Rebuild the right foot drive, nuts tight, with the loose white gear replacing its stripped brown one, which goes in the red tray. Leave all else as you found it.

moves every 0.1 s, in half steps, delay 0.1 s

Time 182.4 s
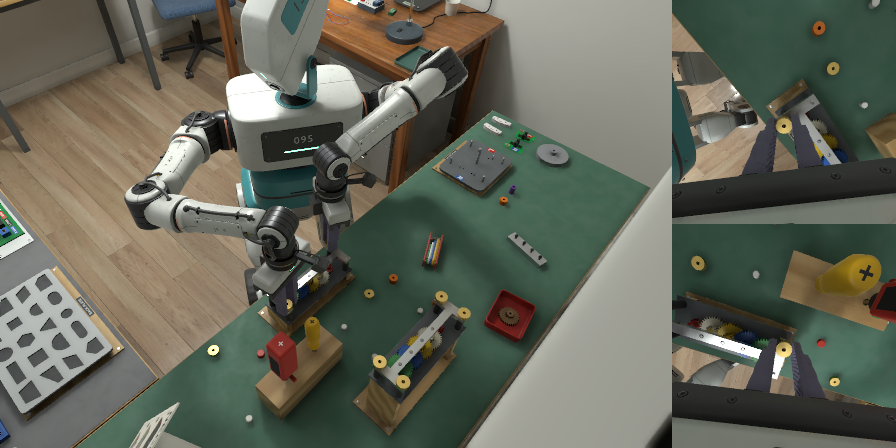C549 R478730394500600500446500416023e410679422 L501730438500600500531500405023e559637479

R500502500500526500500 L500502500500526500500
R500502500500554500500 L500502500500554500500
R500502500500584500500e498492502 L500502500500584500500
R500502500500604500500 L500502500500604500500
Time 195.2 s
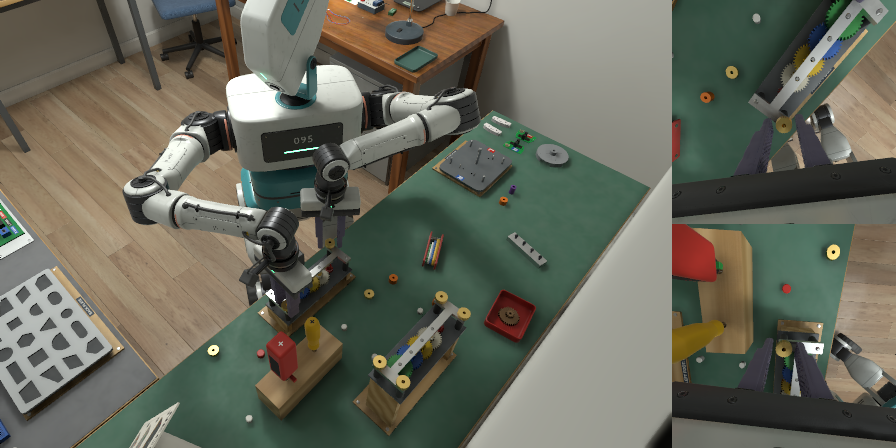C549 R478730394500600500425500566035e410676423 L501730438500600500402500482035e569653469

R500500500500382500500e502508498 L500500500500382500500
R500500500500380500500 L500500500500380500500
R500500500500388500500e500504500 L500500500500388500500e479462523
R500500500500430500500 L500500500500430500500
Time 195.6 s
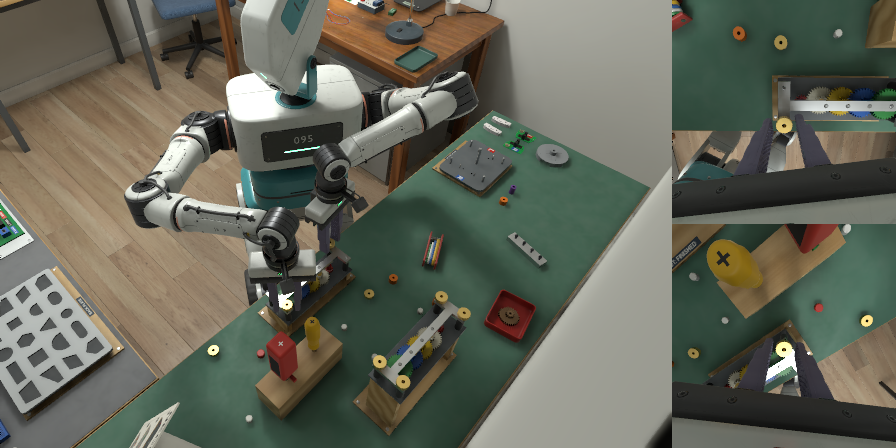C549 R478730394500600500401500483035e410678422 L501730438500600500452500412035e566646473

R500498500500474500500
hold
hold
R500500500500504498465 L500498500500502500465
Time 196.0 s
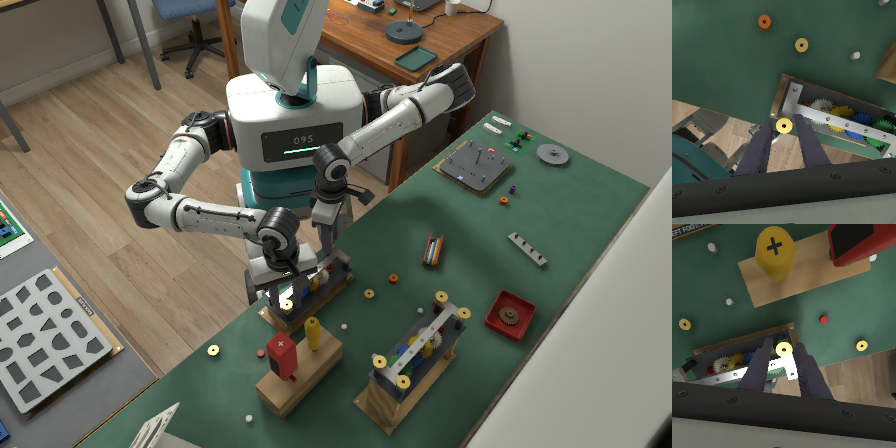C549 R478730394500600500407500463035e410678422 L501730438500600500471500404035e564643475

R500502500500506498500 L500498500500504500500
R500502500500508500500 L500500500500508500500
R500500500500512500500 L500500500500512500500
R500498500500526500500 L500500500500526500500
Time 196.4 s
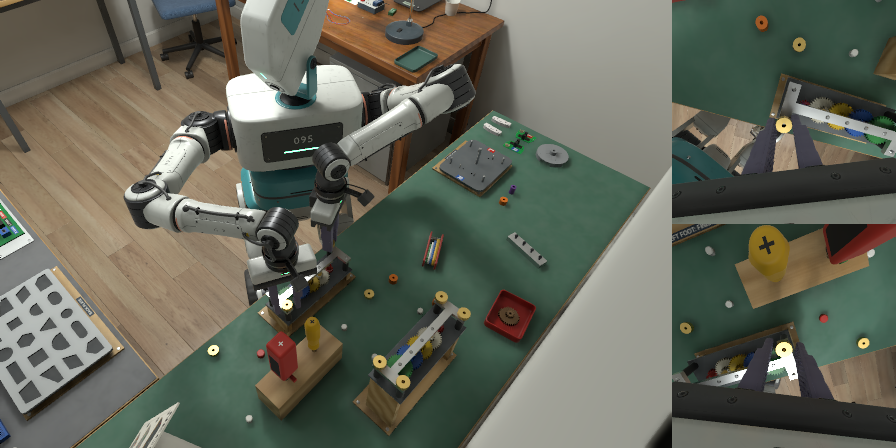C549 R478730394500600500405500467035e410678422 L501730438500600500467500406024e564643475

R500498500500546500500 L500500500500546500500
R500500500500578500500e500490502 L500500500500578500500
R500500500500604500500 L500500500500606500500
R500500500500616502500 L500500500500616500500
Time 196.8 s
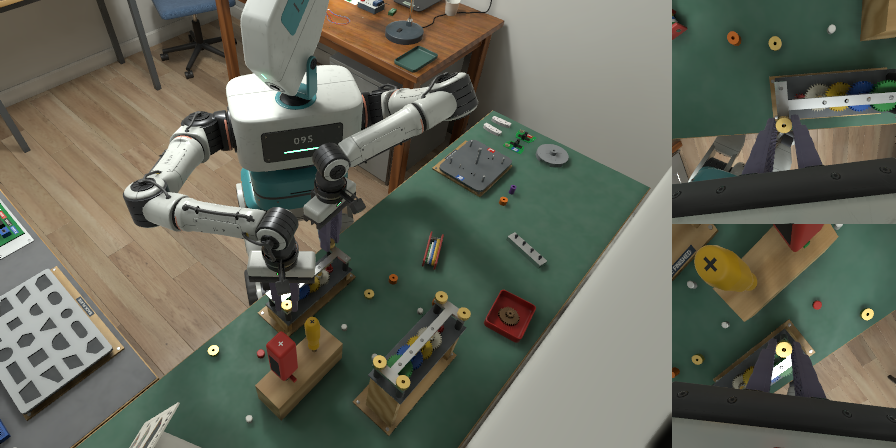C549 R478730394500600500401500512024e410677423 L501730438500600500429500430023e566647473

R500500500500620502500e502490502 L500500500500618500500
R500500500500620500500 L500500500500620500500
R500500500500620500500 L500500500500620500500
R500500500500620500500e503486504 L500500500500620500500e508528487
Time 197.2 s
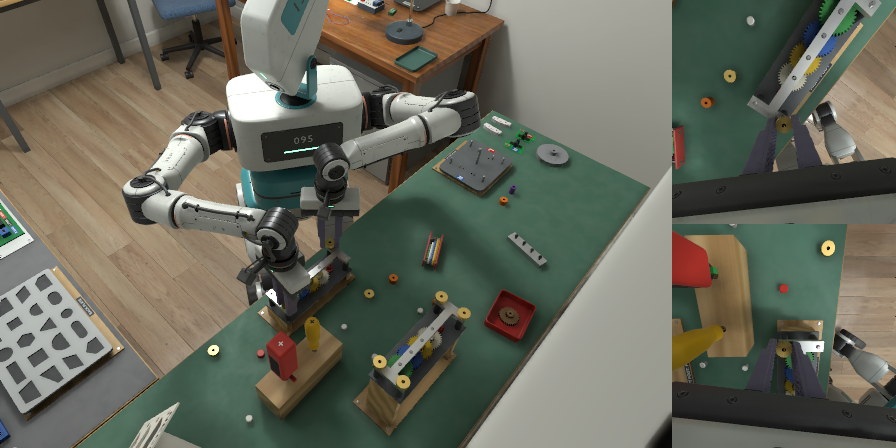C549 R478730394500600500447500585024e409676423 L501730438500600500401500512023e569655468

R500500500500620500500 L500500500500620500500
R500500500500620500500 L500500500500620500500
R500500500500620500500e501484504 L500500500500618500500
R500500500500620500500 L500500500500618500500
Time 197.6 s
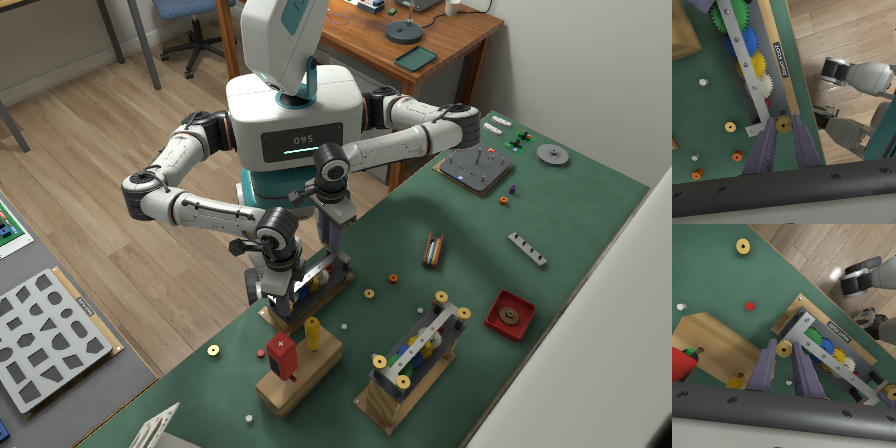C549 R478730394500600500533500594024e409674424 L501730438500600500447500585023e571662465

R500500500500620500500 L500500500500620500500e505524491
R500500500500620500500 L500500500500620500500
R500500500500620500500e503486504 L500500500500620500500
R500500500500620500500 L500500500500620500500
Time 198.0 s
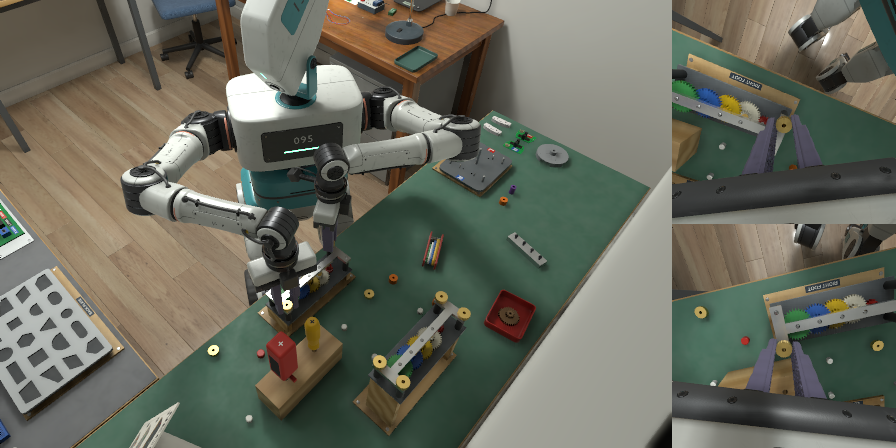C549 R478730394500600500594500533024e409671424 L501730438500600500533500594023e572667463

R500500500500620500500 L500500500500620500500
R500500500500620500500e503484506 L500500500500620500500
R500500500500620500500 L500500500500620500500e499518494
R500500500500620500500 L500500500500620500500
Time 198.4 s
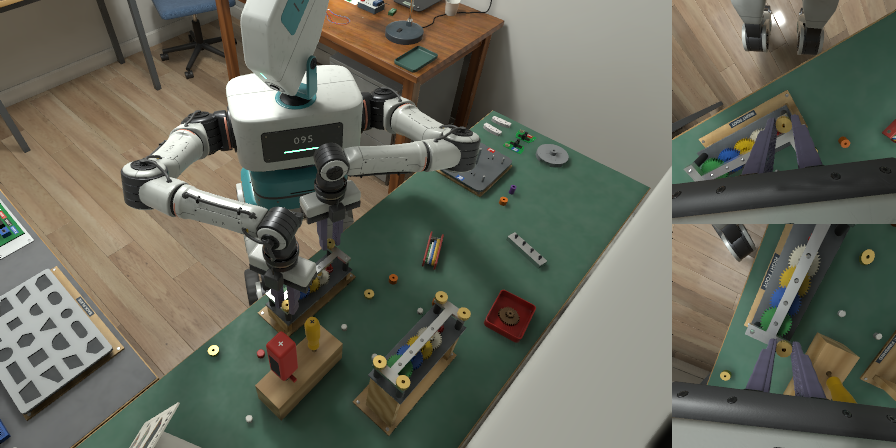C549 R478731394500600500585500447024e410668425 L501730438500600500594500533023e572673461

R500500500500618500500 L500500500500620500500
R500500500500618500500e503480508 L500500500500620500500
R500500500500612500500 L500500500500610500500
R500500500500570500500 L500500500500570500500
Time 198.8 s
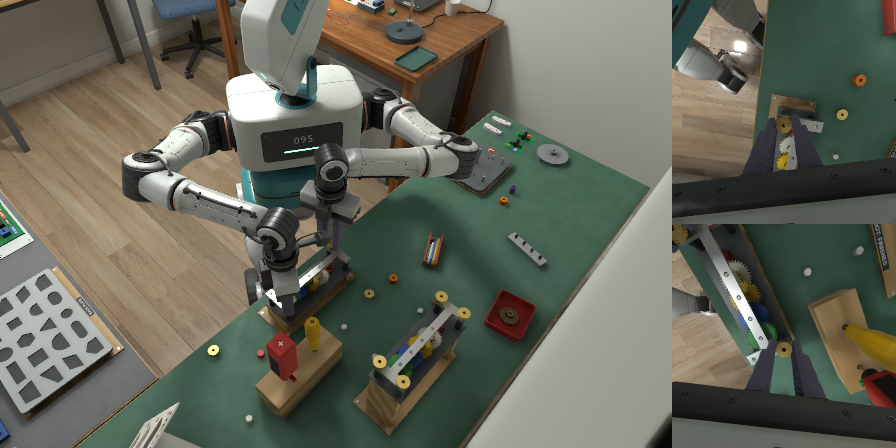C549 R478731394500600500512500401024e410664427 L501730438500600500585500447023e571678459

R500500500500526500500
hold
hold
R500500500500496500511 L500500500500498500511
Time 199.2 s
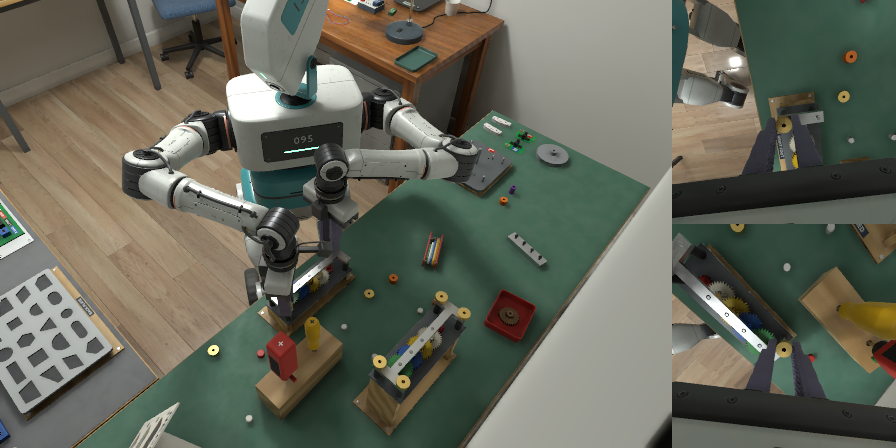C549 R478731394500600500491500400024e410663427 L501730438500600500573500431023e571679459

R500500500500494500500 L500500500500496500500
R500500500500494500500 L500500500500492500500
R500500500500490500500 L500500500500488500500
R500500500500474500500 L500500500500474500500
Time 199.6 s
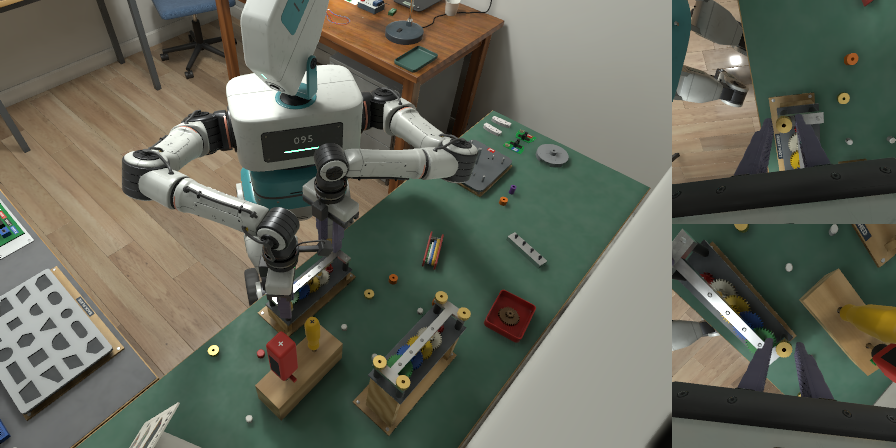C549 R478731394500600500495500400035e410663427 L501730438500600500575500434034e571679459

R500500500500452500500 L500500500500454500500
R500500500500422500500e499508496 L500500500500422500500e503482506
R500500500500396500500 L500500500500396500500
R500500500500382500500 L500500502500384500500
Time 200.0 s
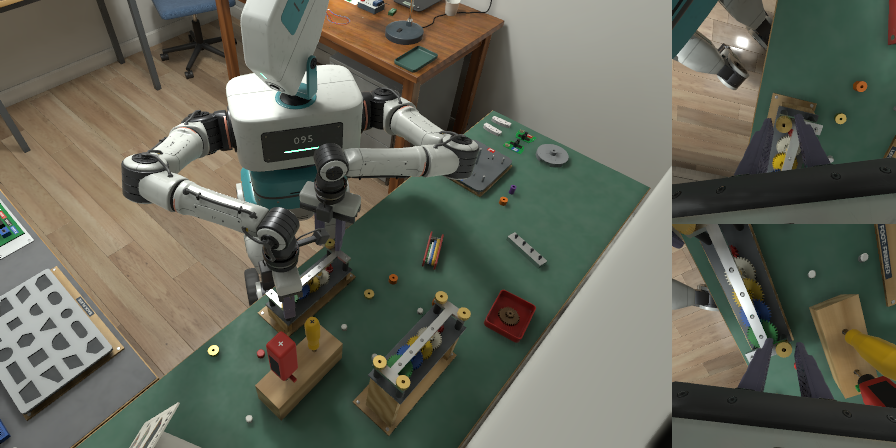C549 R478730394500600500539500408035e410665427 L501730438501600500597499474034e571677460

R500500500500380500500e499516494 L500500500500380500500
R500500498500380500500 L500500500500380502500e503476510
R500500500500380500500 L500500500500380502500
R500500500500380500500e499512496 L500500500500380500500
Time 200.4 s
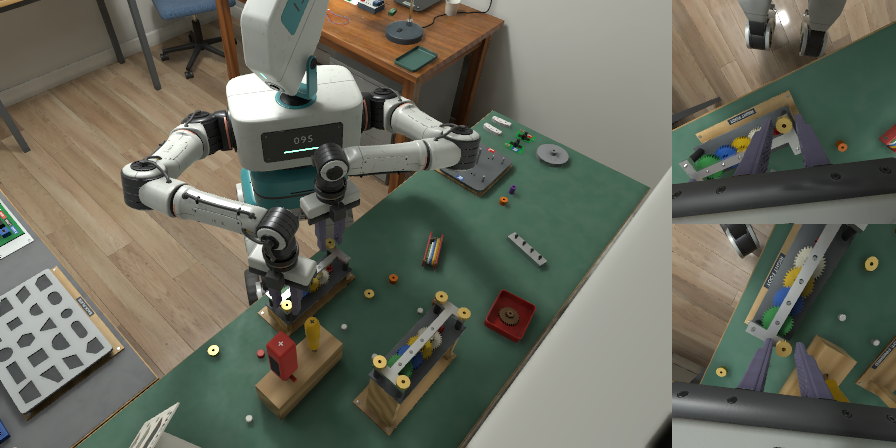C549 R478730394500600500596500474035e410668425 L501730438500600500581500559034e572673461

R500500500500380500500 L500500500500380500500
R500500500500382500500 L500498500500380500500e497470510
R500500500500382500500 L500500500500380500500
R500500500500380500500e502508498 L500500500500380500500
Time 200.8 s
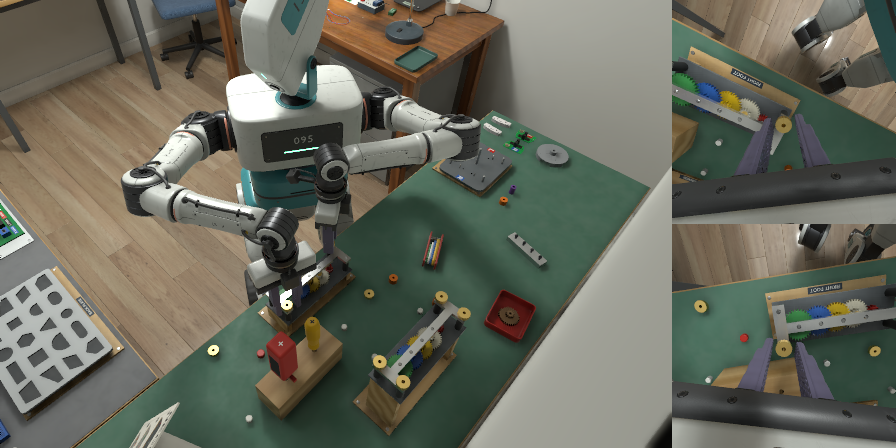C549 R478730394500600500581500558035e409671424 L501730438501600500504500600034e572667463

R500500500500380500500 L500500500500382502500
R500498500498380500500 L500500500500382500500
R500500500498380500500e501510496 L500500500500380500500e494466513
R500502500500380500500 L500500500500380500500
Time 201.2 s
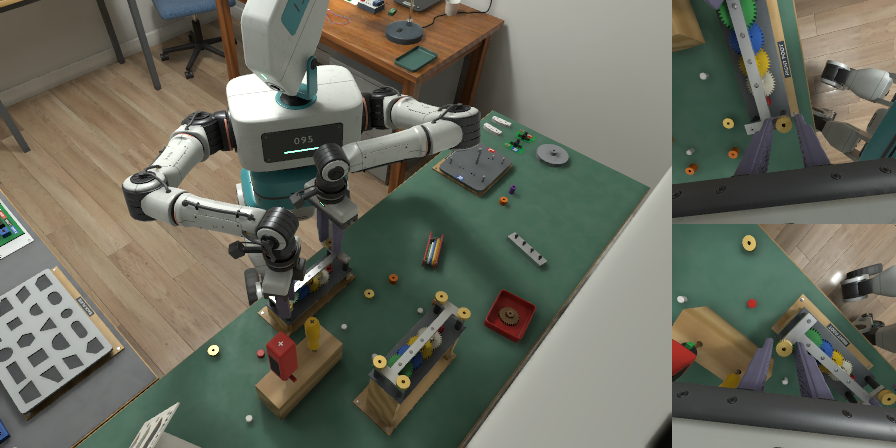C549 R478730394500600500505500600035e409674424 L501731438500600500425500566034e571662465

R500500500500380500500 L500500500500380500500
R500500500500380500500e504508497 L500500500500380500500
R500500500500382500500 L500498500500382500500e487462520
R500500500500382500500 L500500500500382500500
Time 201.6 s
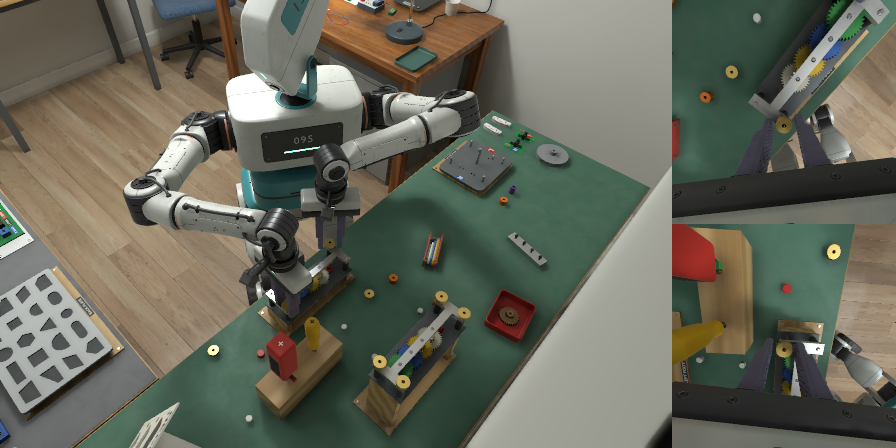C549 R478730394500600501425500566035e410676423 L501730438500600500402500482034e569655468

R500500500500380500500e502508498 L500500500500380500500
R500500500500380500500 L498500500500380500500
R500500500500388498500 L500500500500390500500
R500500500500430498500e496502501 L500500500500430500500
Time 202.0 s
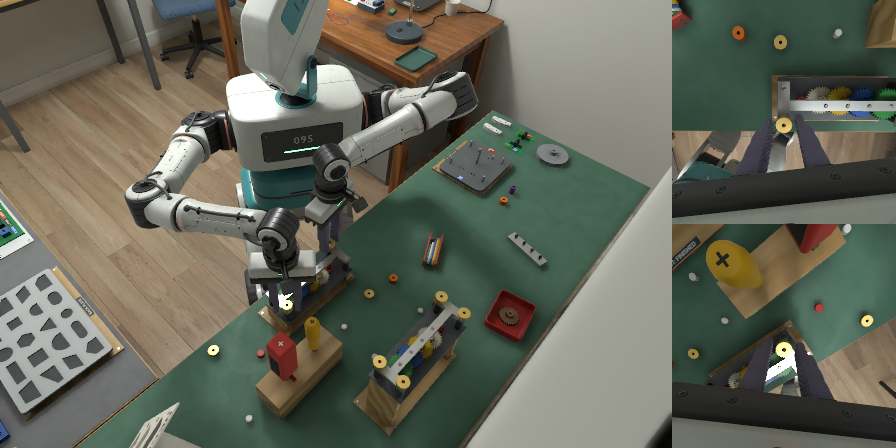C549 R478730394500600500401500483035e410678422 L501730438500600500452500412034e566646473

R500500500500474500500
R500500500
hold
R500500500500502500465 L500500500500500500465
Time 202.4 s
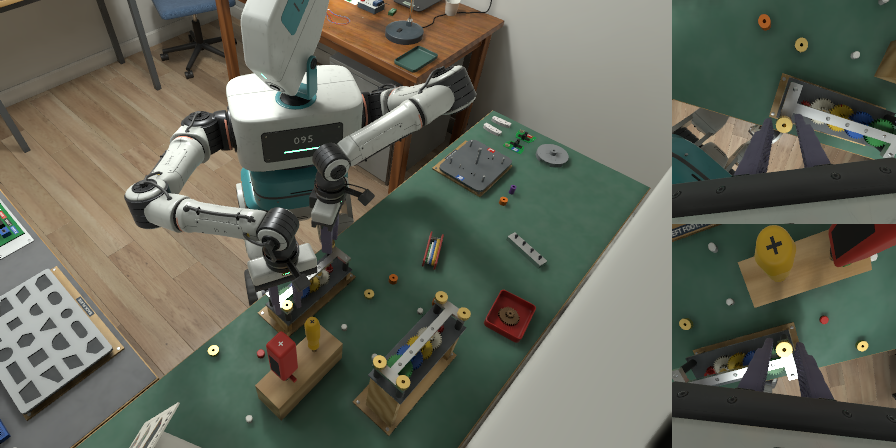C549 R478730394500600501407500463035e410678422 L501730438500600500471500404034e564644474

R500500500500504500500 L500500500500502500500
R500500500498506500500 L500500500500504500500
R500500500498506500500 L500500500500508500500
R500500500500510500500 L500500500500512500500
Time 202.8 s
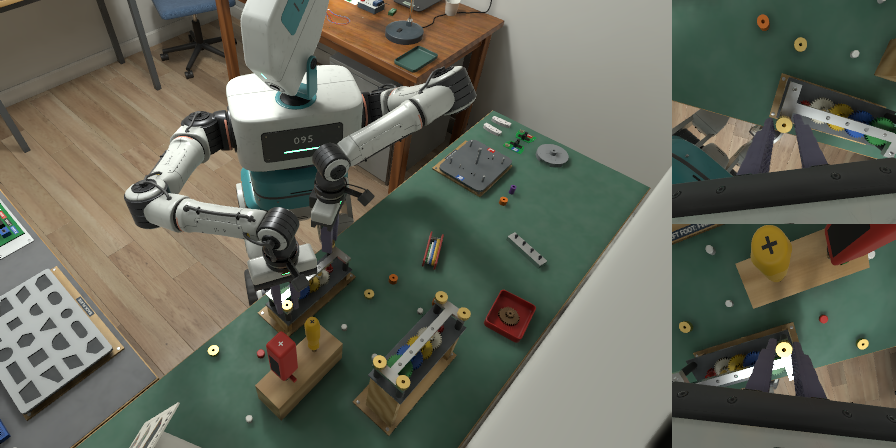C549 R478730394500600500406500466024e410678422 L501730438500600500469500405024e564644474

R500500500500526500500 L500500500500526500500
R500500500500548500500 L500500500500546500500
R500500500500578500500 L500500500500578500500
R500500500500604500500e498490502 L500500500500606500500
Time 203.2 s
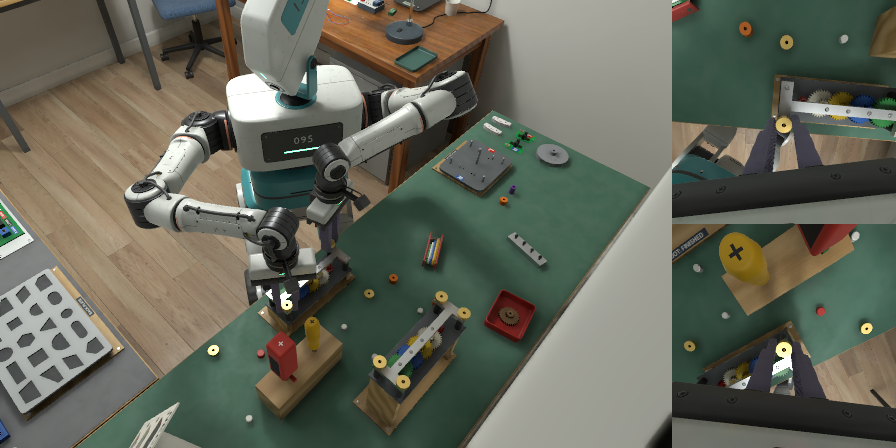C549 R478731394500600500400500492023e410678422 L501730438500600500444500417024e565646473

R500500500500618500500 L500500500500616500500
R500500500500620500500 L500500500500618500500
R500500500500620500500e498488502 L500500500500620500500e510530487
R500500500500620500500 L500500500500620500500
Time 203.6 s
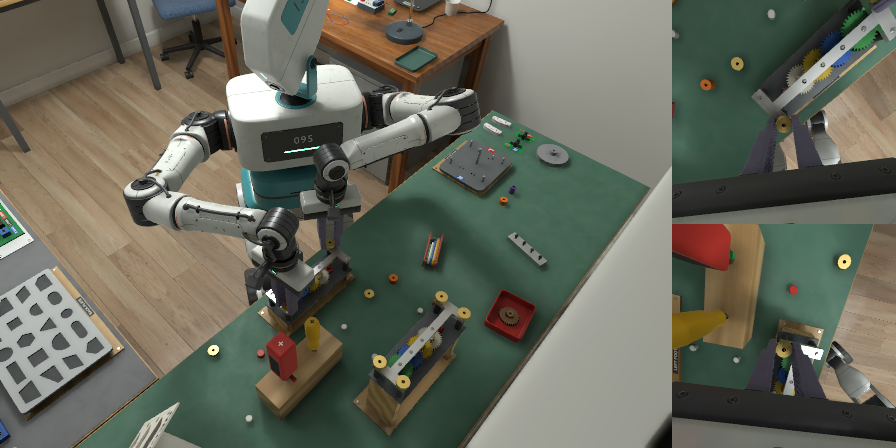C549 R478731394500600500430500571023e410677423 L501731438500600500401500489024e569654469

R500500500500620500500 L500500500500620500500
R500500500500620500500e497486504 L500500500500620500500
R500500500500620500500 L500500500500620500500
R500500500500620500500 L500500500500620500500
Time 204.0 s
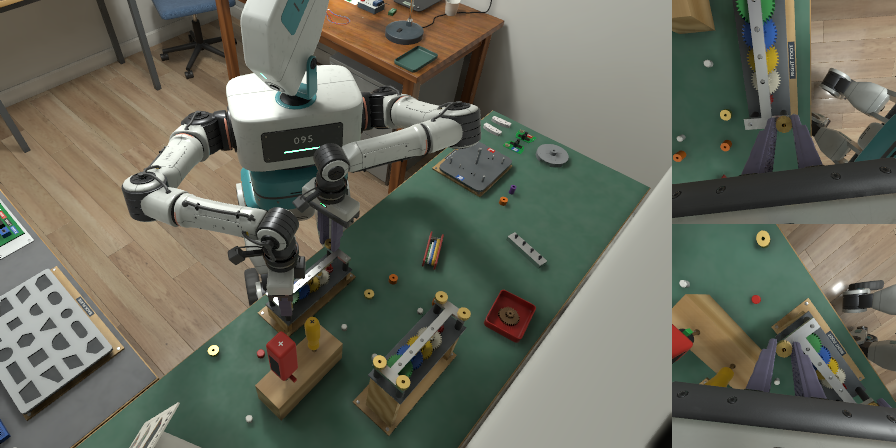C549 R478731394500600500512500599023e409674423 L501731438500600500430500571024e571660466

R500500500500620500500e501488504 L500500500500620500500e503524490
R500500500500620500500 L500500500500618500500
R500500500500618500500 L498500500500618500500
R500500498500620500500e503486504 L498500500500620500500
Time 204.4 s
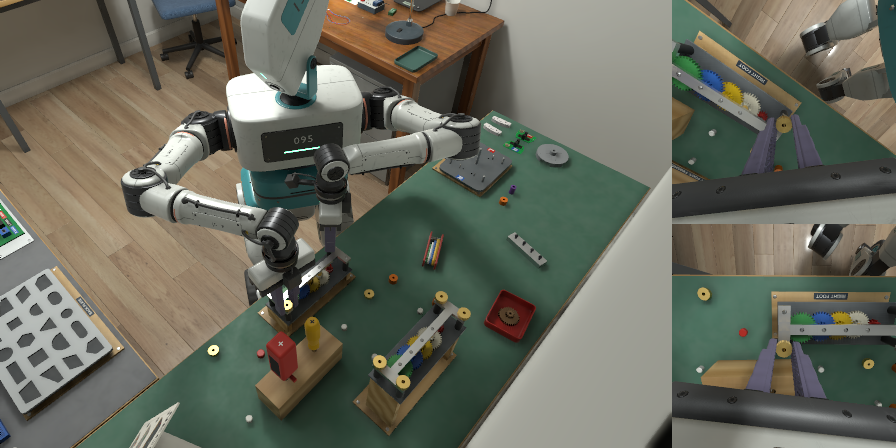C549 R478731394500600500585500553023e409672424 L501731438500600500511500599024e572666463

R500500498500620500500 L498500500500620500500
R500500498500620500500 L500500500500620500500e501520494
R500500498500620500500 L500500500500620500500
R500500498500620500500e503480506 L500500500500620500500
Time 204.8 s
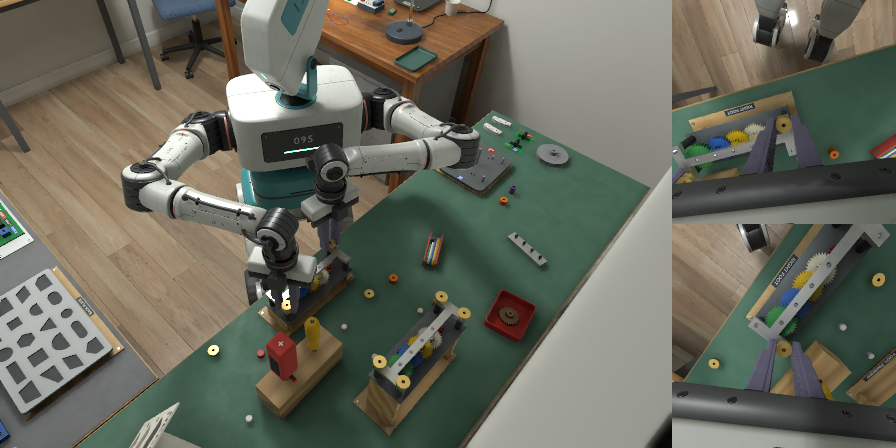C549 R478731394500600500594500467023e409669425 L501731438501600500585500553024e572672461

R500500498500620500500 L500500500500620500500
R500500498500620502500 L500500502500620500500
R500500500500620502500e505482507 L500500502500620500500
R500500500498612500500 L500500502500612500500
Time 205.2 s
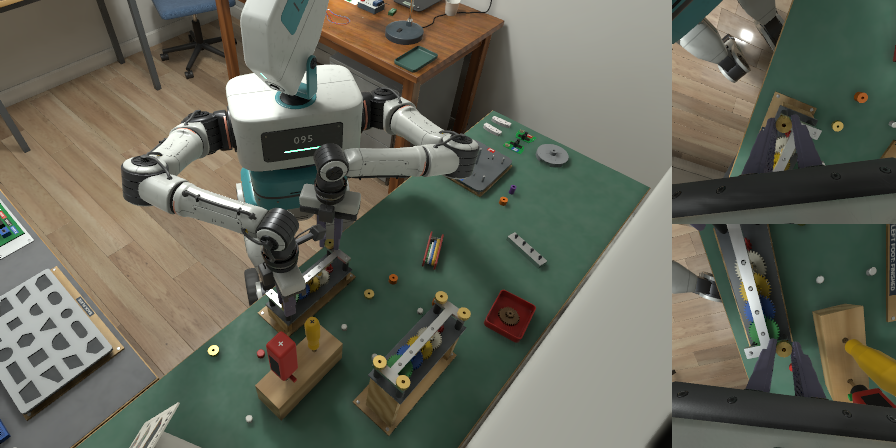C549 R478731394500600501533501406023e410666426 L501731438500600500594500467024e572677460

R500500500498570500500 L500500502500570500500
hold
R500500500500504500500 L500500500500504500500
hold
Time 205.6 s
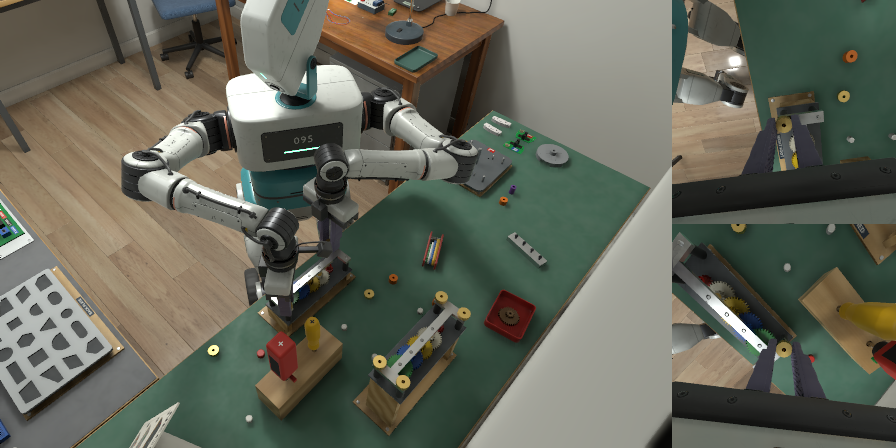C549 R478731394500600500491500400023e410663427 L501731438500600500573500431024e571680459

hold
R500500500500496500512 L500500500500496500511
R500500500500494500500 L500500502500494500500
R500500500500494500500 L500500502500494500500
R500500500500490500500 L500500500500490500500
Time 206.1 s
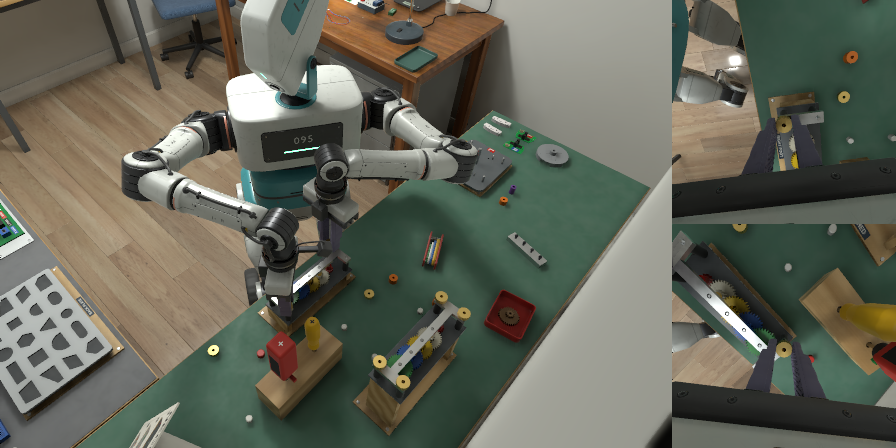C549 R478731394500600500493500400032e410663427 L501731438500600500574500432024e571680459

R500500500500474500500 L500500500500474500500
R500500500500454500500 L500500500500454500500e503488504
R500500500500426500500e500506498 L500500500500424500500
R500498500500402500500 L500498500500402500500
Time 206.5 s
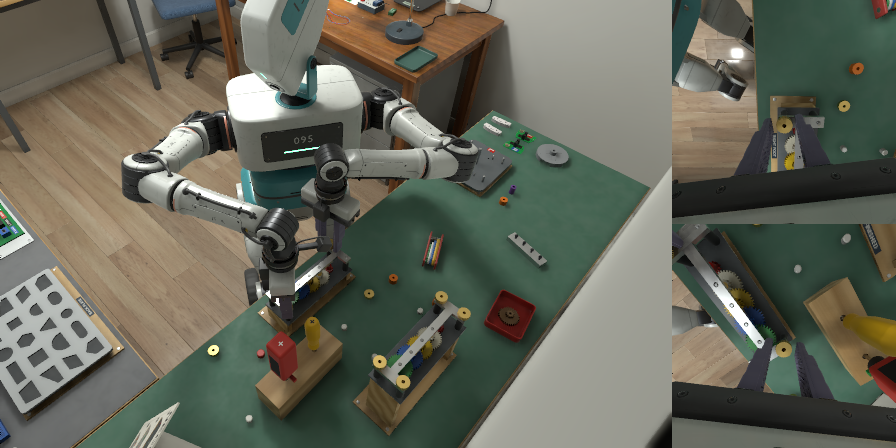C549 R478731394500600500513500401035e410665427 L501731438500600500586500448035e571679459

R500500500500392500500 L500500500500392500500
R500500500500390500500e499512494 L500500498500390502500e503476510
R500500500500390500500 L502500500500390502500
R500500500500390500500 L500498500500390500500
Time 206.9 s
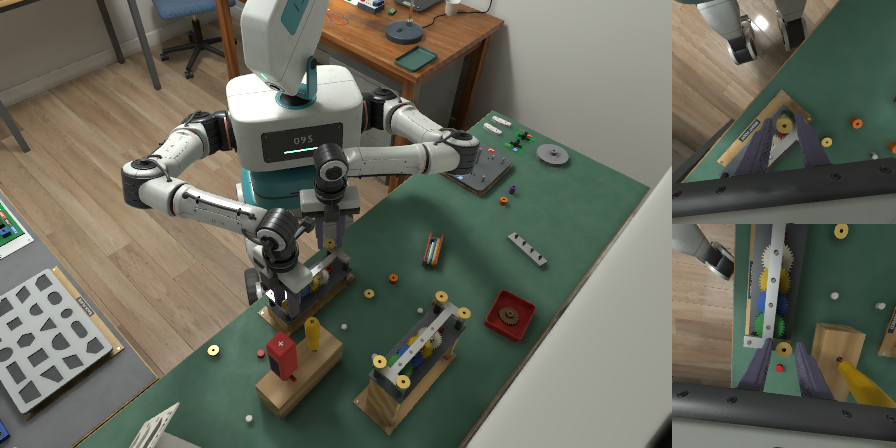C549 R478731394500600500578500438035e410667426 L501731438500600500597500523035e572674461

R500502500500388500500e499512496 L500500500500390500500
R498500500500388500500 L500500500500390500500
R500498500500390500500 L500500502500388502500
R500500500500390500500e499510496 L500500500500388502500e499474510
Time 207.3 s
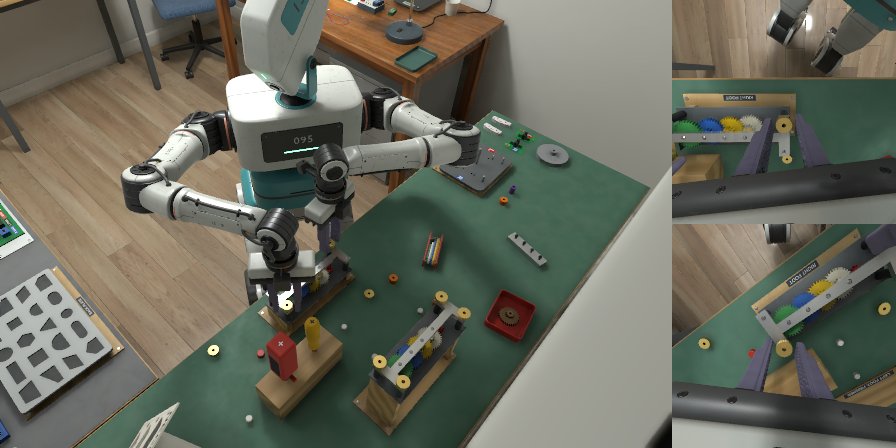C549 R478731394500600500599500516035e409670425 L501731438501600500549500587035e572670462

R500500500500390500500 L500500500500390500500
R500500500500390500500 L500500500500390500500
R500500498500390500500e500510498 L498500500500390500500
R500500500500390500500 L500498500500390500500
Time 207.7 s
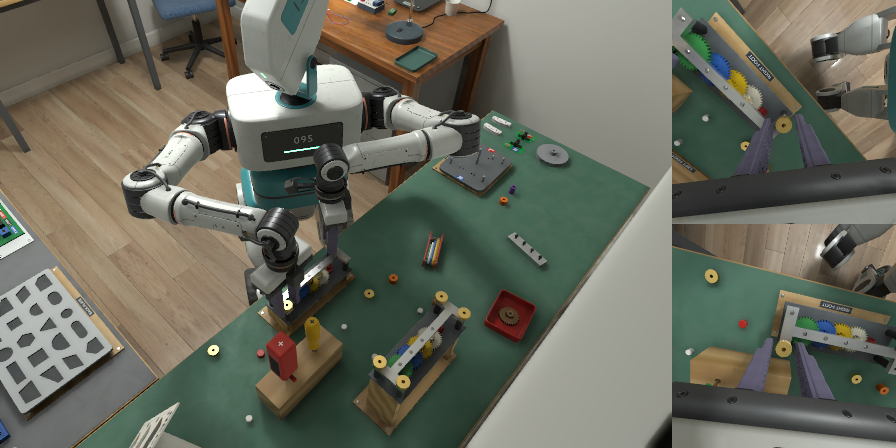C549 R478731394500600500555500584035e409673424 L501731438500600500469500595035e571664464

R500500502498390500500 L500498500500390500500e496470515
R500502500498390500500e500506498 L500500500500390500500
R500500500500390500500 L500500500500390500500
R500500500500390500500 L500500500500390500500
